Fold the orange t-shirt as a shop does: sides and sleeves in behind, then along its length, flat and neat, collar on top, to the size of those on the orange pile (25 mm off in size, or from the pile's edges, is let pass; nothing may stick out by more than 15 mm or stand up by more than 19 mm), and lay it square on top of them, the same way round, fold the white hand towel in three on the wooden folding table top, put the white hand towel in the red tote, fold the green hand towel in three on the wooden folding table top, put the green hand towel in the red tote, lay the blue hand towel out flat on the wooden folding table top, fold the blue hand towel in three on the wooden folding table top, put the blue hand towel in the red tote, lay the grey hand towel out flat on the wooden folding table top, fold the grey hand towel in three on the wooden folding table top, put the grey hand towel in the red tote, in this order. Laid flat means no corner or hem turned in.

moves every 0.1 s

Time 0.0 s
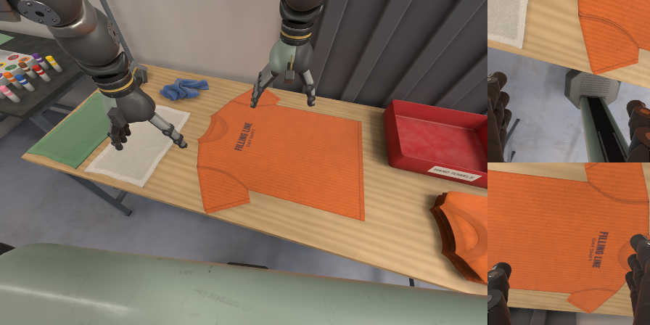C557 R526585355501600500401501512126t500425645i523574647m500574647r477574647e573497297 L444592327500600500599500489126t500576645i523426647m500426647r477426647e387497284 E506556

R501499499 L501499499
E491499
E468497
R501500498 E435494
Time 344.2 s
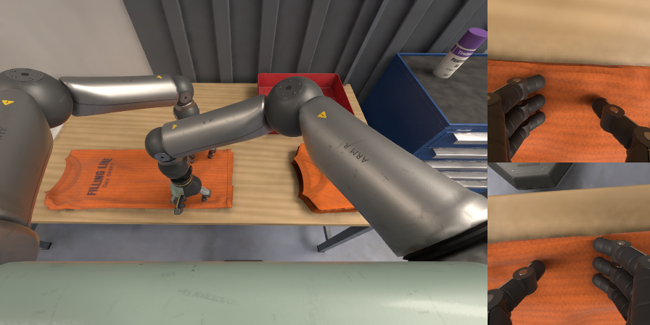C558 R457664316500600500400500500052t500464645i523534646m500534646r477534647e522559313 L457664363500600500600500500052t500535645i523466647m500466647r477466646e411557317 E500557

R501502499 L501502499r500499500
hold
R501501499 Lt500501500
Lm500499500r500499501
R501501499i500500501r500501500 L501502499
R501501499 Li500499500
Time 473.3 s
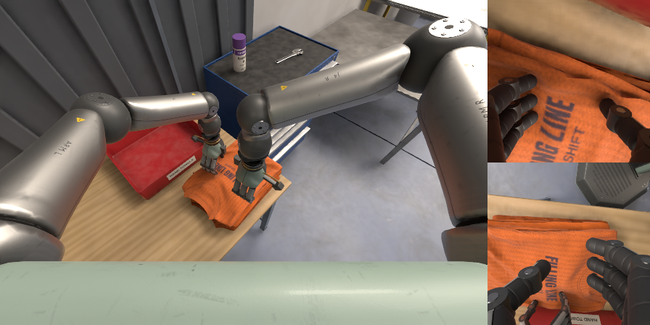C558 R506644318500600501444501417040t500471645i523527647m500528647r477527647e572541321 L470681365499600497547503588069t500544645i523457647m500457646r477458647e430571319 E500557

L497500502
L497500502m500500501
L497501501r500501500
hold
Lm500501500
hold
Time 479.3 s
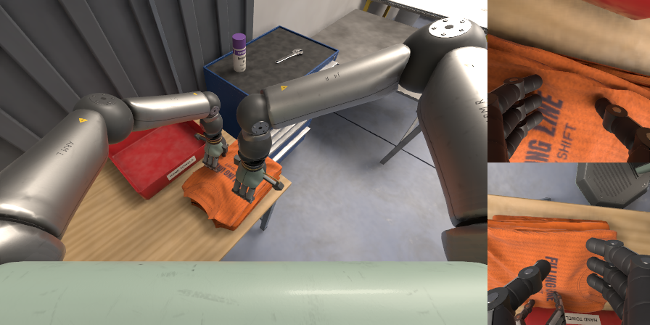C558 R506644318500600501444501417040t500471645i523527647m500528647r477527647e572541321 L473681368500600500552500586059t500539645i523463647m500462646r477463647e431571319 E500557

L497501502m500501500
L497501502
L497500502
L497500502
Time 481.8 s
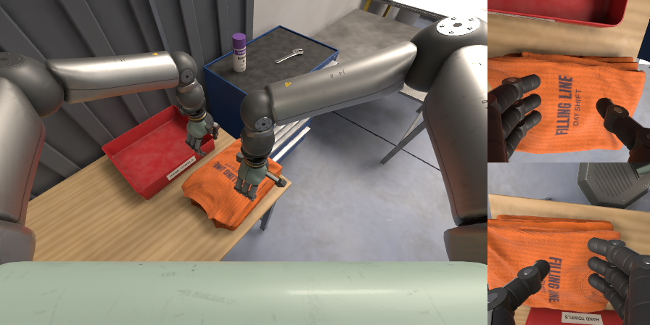C558 R508643319500600501444501417042t500470645i523529647m500529647r477529647e574541320 L465648366504600505567493574061t500540645i523461647m500461647r477462647e410551317 E500557

R514491515500497500500t500489500i500510500m500510500r500510500 L481489489503497497500t500511500i500490500m500489500r500489500
R516491517500496500500t500488500i500511500m500511500r500511500 L479488489503497496500t500512500i500489500m500489500r500488500
R517491517500496500500t500487500i500512500m500512500r500512500 L479487489504497497500t500510500i500490500m500491500r500491500
R517491518500497500500t500487500i500512500m500512500r500512500 L479487489504497497500t500507500i500494500
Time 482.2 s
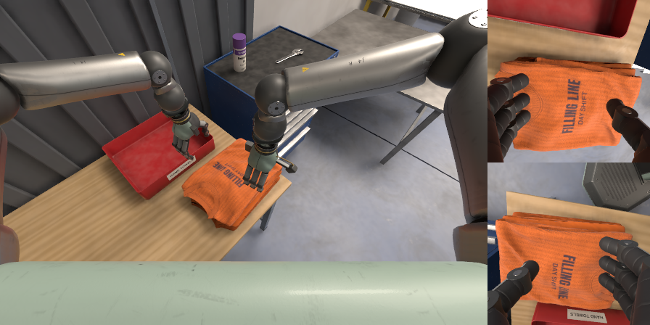C558 R516639328500600500449500414071t500455645i523543647m500544647r477543647e581538318 L455643362509599512563485577088t500553645i523448647m500448647r477448647e396549310 E500557

R517491517500497500500t500487500i500512500m500512500r500512500 L481488489503497497500
R514492513i500509500r500509500 L485490491502497497500
R510494509500498500500 L489492493502498498500r500499500
R505497504 L494496496
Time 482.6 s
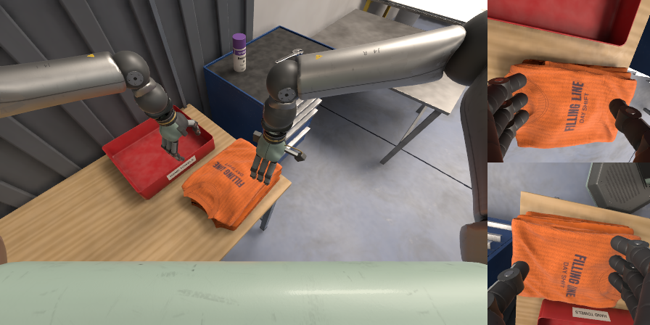C558 R521636333500600500452500412090t500445645i523554647m500553647r477554647e586535317 L449639359512598516559480578091t500555645i523446647m500446647r477446647e386548303 E500557

hold
hold
hold
R497507498500504500500t500503500i500499500r500499500
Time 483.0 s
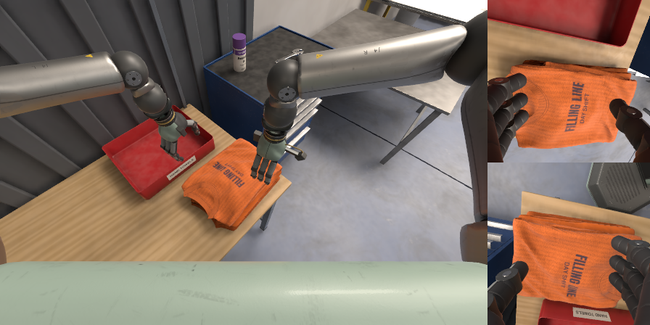C558 R521637334500600500452500412091t500445645i523554647m500553647r477554647e586535316 L449639359512598516559480578092t500556645i523446647m500446647r477446647e386548302 E500557

R494515498500508500500t500506500i500495500m500497500r500496500
R491521498500512500500t500508500i500492500m500493500r500493500e490513505
R490523497500515500500t500509500i500490500m500490500r500490500 Le503499502
R489525497500516501500t500499500i500500499m500501500r500501500
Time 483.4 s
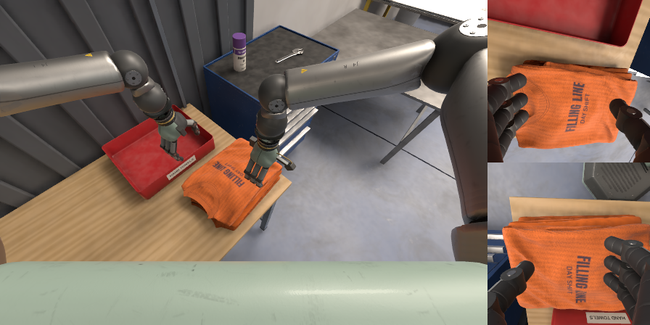C558 R516646333500600500436500423076t500453645i523546647m500546647r477546647e581541318 L449639359512598515559481578092t500556645i523446647m500446647r477446647e386548303 E500557

R488527497500516501500t500505500i500498500m500499500r500498500 L501498499
R489528497499516500500t500497500i500498500m500498500r500498500
R488527497500516501500t500501499i500495500m500497499
R489528498500516501500t500503499m500496499r500496499
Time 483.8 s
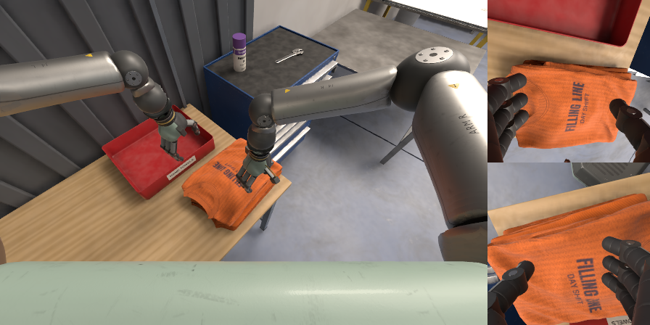C558 R512657333499600499421499439076t500452645i523544647m500546647r477545647e576551320 L449639359512598516559480578092t500556645i523446647m500446647r477446647e386547303 E500557

R490530497500515500500t500502500i500499500m500500499r500499500
R491531497500512500500t500509500i500496500m500496500r500496500
R493530497500507501500t500501500i500499500m500498500r500499500
R495528497t500503500i500498500m500497500r500498500
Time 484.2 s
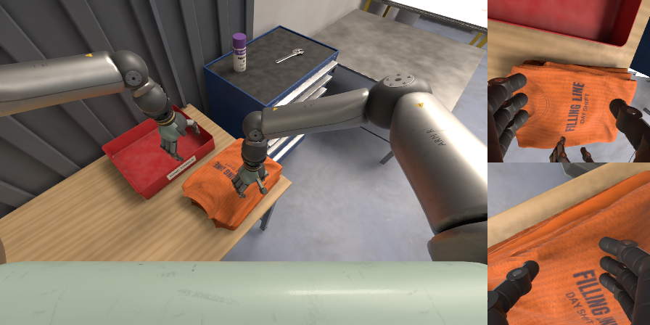C558 R507671332498600498411498454068t500457645i523541646m500543646r477542647e571562320 L449639359512598516559480578092t500556645i523446647m500446647r477446647e386547303 E500557

R497524498501501500500t500499500i500501500m500499500r500500499
R499514498m500500501r500500499
R500504499m500501500r500501500
hold
R501499499r500500501
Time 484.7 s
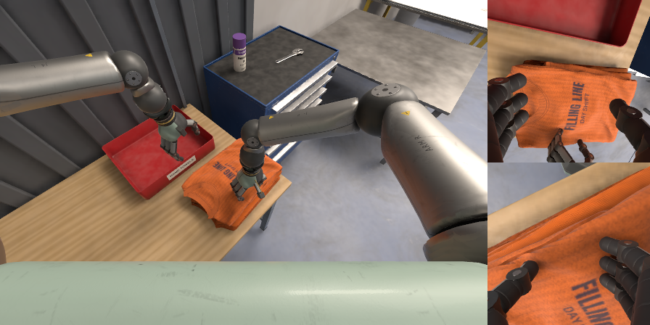C558 R506678332499600499411498455068t500457645i523541646m500542647r477543646e568567319 L449639359512598516559480578092t500556645i523446647m500446647r477446647e386548303 E500557

hold
hold
R501501499
R501502499
R501503499
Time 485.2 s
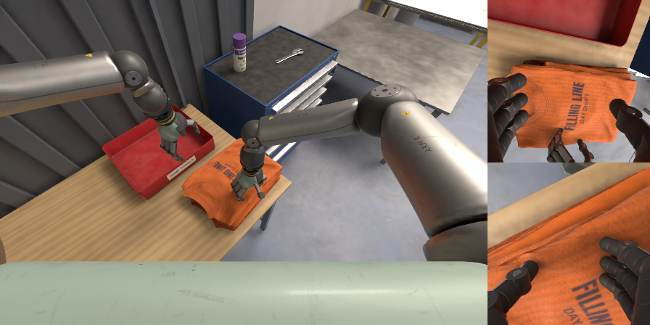C558 R506678332498600499411498455068t500457645i523542646m500542646r477542647e569567319 L449639359512598515559480578092t500556645i523446647m500446647r477446647e386548303 E500557

R501503499
hold
R501502499t500499500
hold
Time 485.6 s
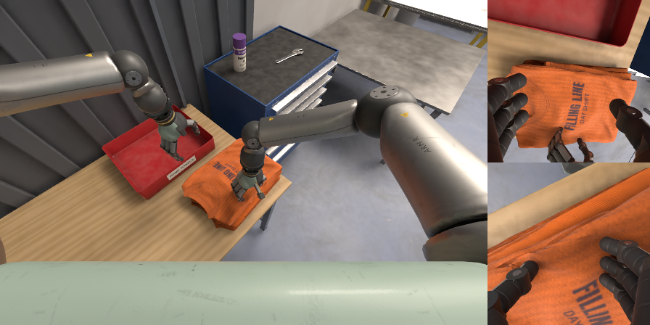C558 R506679332498600499411498455068t500457645i523542646m500542646r477542647e568568319 L449639359512598516559480578092t500556645i523446647m500446647r477446647e386548303 E500557

Ri500501500r500500499
R501502499m500500501
hold
Rt500499500
R501501498
R501502498t500498500i500501500m500501500
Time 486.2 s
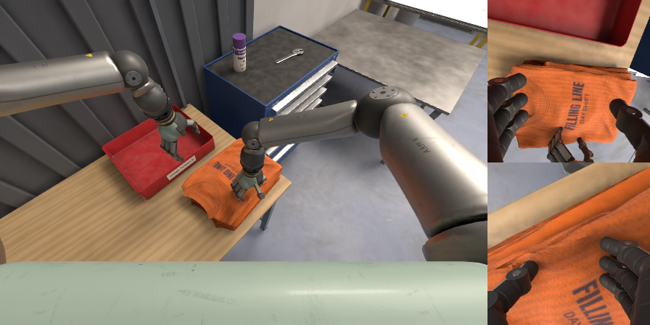C558 R506680332498600499411498455068t500457645i523542646m500542647r477542646e568568319 L449639359512598516559480578092t500556645i523446647m500446647r477446647e386548303 E500557

Rr500500501
R501502498
Ri500502500
R501502499
hold
R501502498
Ri500501501m500502500
hold
R501501498
R502492498
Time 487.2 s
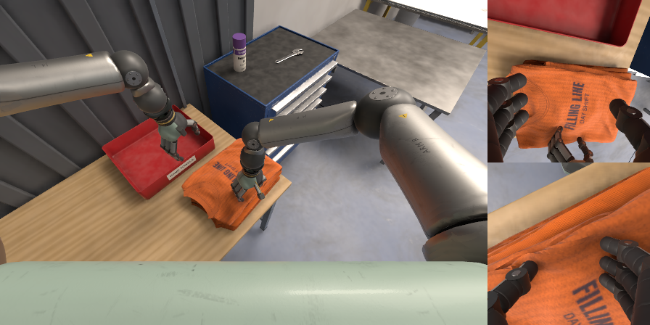C558 R506680332498600499411498455069t500456645i523542647m500542647r477542647e568568319 L449639359512598516559480578092t500556645i523446647m500446647r477446647e386548303 E500557

R502481499
R504473499500497500500i500501500
R506468499500494500500t500501500i500500499m500499500
R509467500500490500500t500501500m500499500
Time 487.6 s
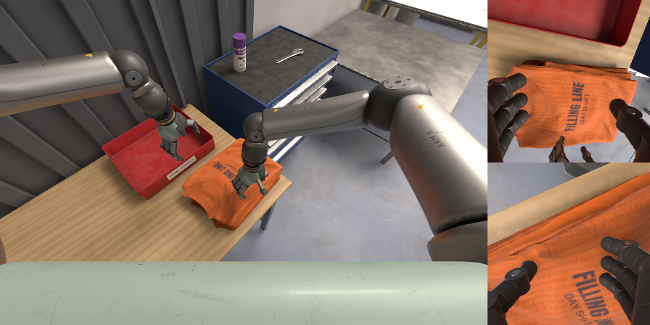C558 R508670332498600499413498451071t500455645i523543647m500543647r477542647e572562320 L449639359512598515559480578092t500556645i523446647m500446647r477446647e386547302 E500557

R512466500500486499500
R513466501500484499500e511473500
R513468501500483500500e511472500
R514469501500484500500
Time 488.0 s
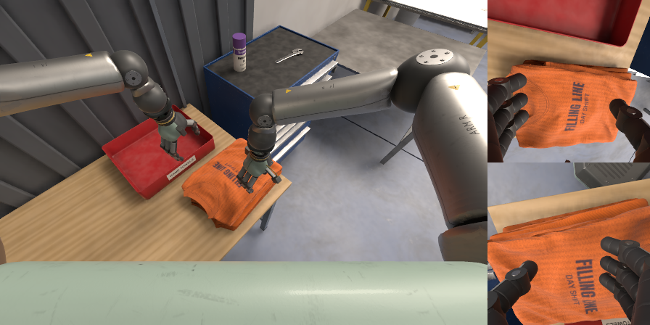C558 R513655332499600499427499432070t500456645i523543646m500543647r477542647e577550320 L449639359512598515559480578092t500556645i523446647m500446647r477446647e386547303 E500557

R515468500501484499500
R514470500501484499500
R513472501500485500500
R511475500500487500500
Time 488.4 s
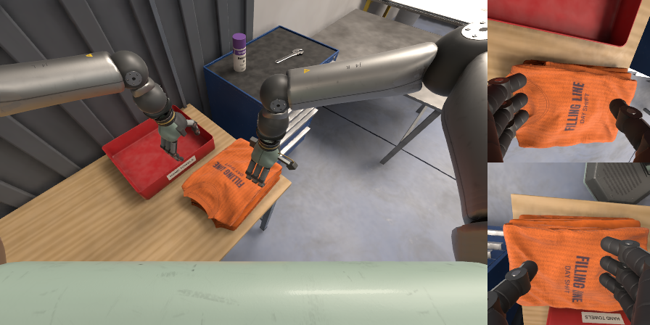C558 R518643333499600500445500417070t500456645i523543646m500543647r477542647e584540318 L449639359512598515559480578092t500556645i523446647m500446647r477446647e386548303 E500557

R510479500500490499500
R506488499
R502495500500499500500
R500499499
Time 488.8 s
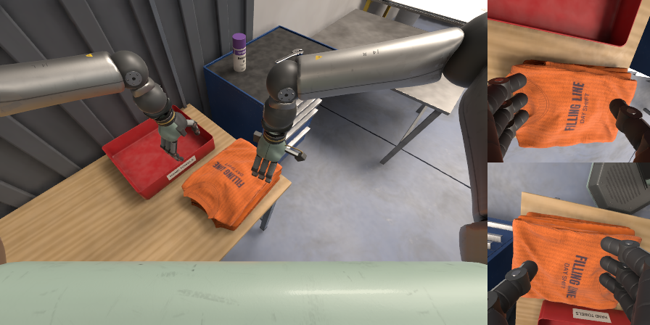C558 R521637333500600500453500412070t500456645i523543646m500543647r477542647e586536317 L449639359512598516559480578092t500556645i523446647m500446647r477446647e386548303 E500557

hold
hold
hold
R506499496500497500500t500503500i500497500m500497500r500497500 L501497492499497500500t500496500i500502500m500503500r500503500
R513498493500495500500t500507500i500493500m500493500r500494500 L501496484498493501500t500493500i500506500m500506500r500506500
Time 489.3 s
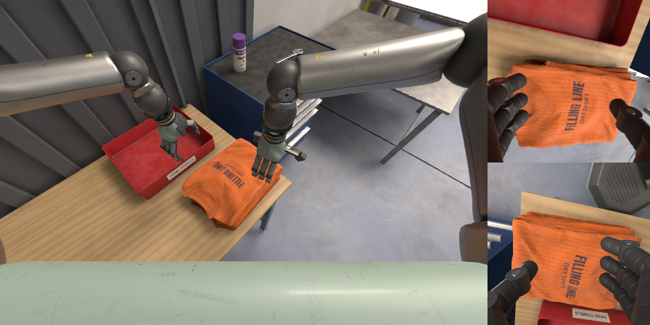C558 R521637333500600500454500411069t500456645i523542646m500542647r477542647e587536316 L449639358512598515558481579091t500555645i523447647m500447647r477447647e386547302 E500557

R521496489500493500500t500510500i500490500m500490500r500491500 L501495476497490501500t500490500i500509500m500509500r500509500
R526495487500490500500t500501500i500499500m500499500r500499500 L501493470497487501500t500490500i500511500m500511500r500511500
R528495486500489500500t500506500i500497500m500497500r500497500e524493488 L501493467496486502500i500511500m500511500r500511500e496493498
R527495486500490500500t500501500e524493487 L500493467495486502500t500494500i500512500m500512500r500511500e500486500
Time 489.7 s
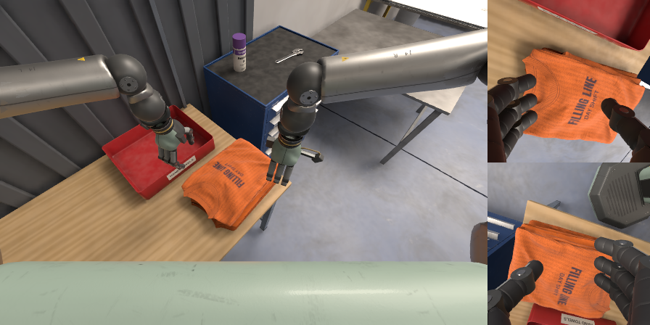C558 R530635329500600500464500407057t500462645i523536646m500536647r477536647e596534312 L449637348508599513545485588071t500546645i523457647m500457647r477457647e383546300 E500557

R527495486500489500500t500505500i500495500m500495500r500495500e525495486 L500494467495486502500t500495500i500511500m500511500r500511500e501485499
R527495487500489500500t500501500i500499500m500499500r500499500e525497485 L500494467496486502500t500494500i500505500m500505500r500505500e501483499
R527495487500490500500t500508499i500497500m500496499r500496499e524497484 L500494467495486501500t500491500i500504500m500504500r500505500e502479499
R527495486500490500500t500501500i500499500m500498500r500498500 L500493467495486501500t500499500i500502500m500501500r500501500e503482499
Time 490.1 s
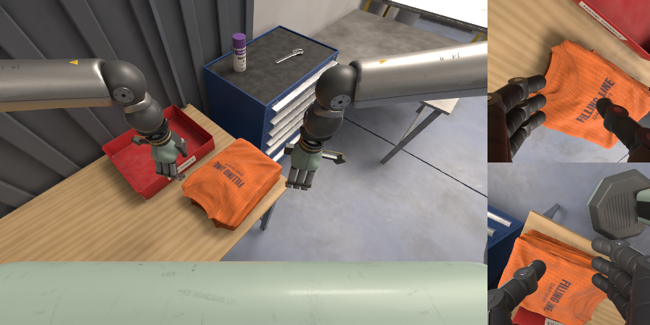C558 R543633323500600500482500402049t500466645i523533646m500533647r477533647e608532305 L448634332503600507523492597054t500539645i523467647m500467647r477467647e383538299 E500557

R527496485500489500500t500503500i500498500m500498500r500498500 L500494467495486502500t500494499i500506499m500505499r500505499e503488500
R526496486500489500500t500509498i500495499m500495499r500495499 L500494469496487501500t500498500i500502500m500501500r500502500e502486498
R521496490500492500500t500501500i500499500m500499500r500499500 L500495475497489501500r500501500
R515497492500494499500t500498500i500499500 L500496481497492501500t500493499i500502500m500503500r500503500
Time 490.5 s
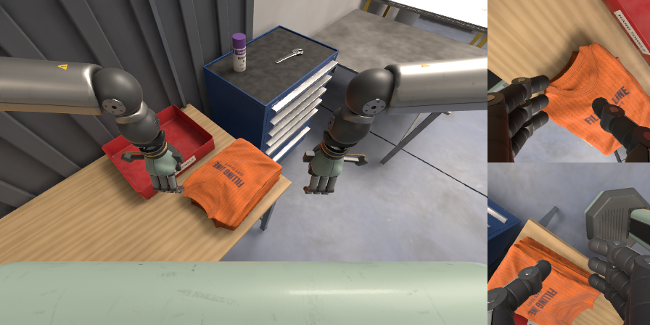C558 R553632318499600500497500400040t500472644i523530646m500529646r477529646e618531297 L448631320500600502504498600048t500535645i523470647m500470647r477470647e383532299 E500557

R507498496t500496501 L500498490t500499500i500499500m500499500r500499500
L499499497499499500500t500498500i500500499m500501500r500501500
R499499499 Li500499500m500499500r500499500
Li500499500r500499500
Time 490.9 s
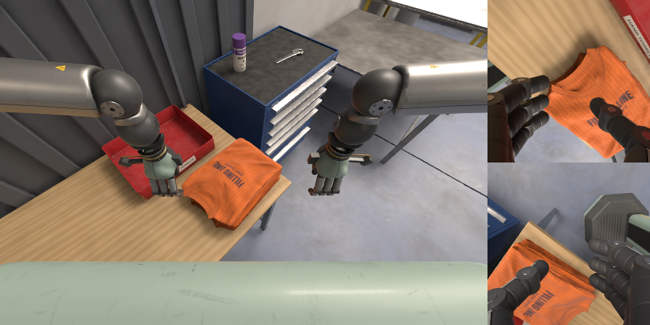C558 R555631317500600500500500400044t500468645i523530646m500530646r477530647e619531295 L448631317500600500500500600045t500533645i523471646m500470647r477471647e383532298 E500557

hold
B499502501
B497506503
B495510505
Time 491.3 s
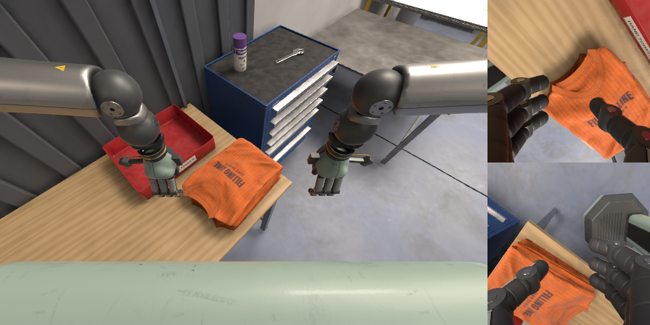C558 R555631316500600500500500400044t500468645i523530646m500530646r477530647e618531295 L448631317500600500500500600045t500532645i523470646m500470647r477470647e382532298 E500557

R497499498500500500500 B493514507
B490518510
B488523512
B486527514
